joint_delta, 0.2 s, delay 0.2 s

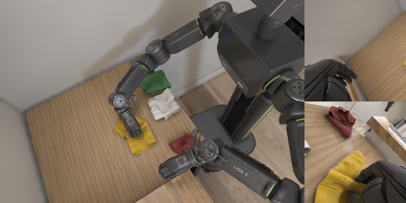R joints 62 16 -70 51 101 -71 -79, 569 -43 831, -1 3 -100, -19 98 3, 4, tips 14 39 99, 17 54 104, 4 57 103, -11 58 102, -23 59 91. L joints 91 67 -106 130 29 -58 85, 503 209 977, 24 -9 -97, -97 2 -24, 68, tips 12 1 105, 18 -79 105, 3 -80 105, -11 -80 102, -23 -80 90. Torso joints 733. Base. Camera 567 368 1802, -11 -48 -87, -92 38 -9

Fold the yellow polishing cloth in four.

R499498500496500500497537t498472506i501513502m500510502r500508500l500509500 L500499500499501501499501t500500500i500500500m500500500r500500500l500499499 B500500500
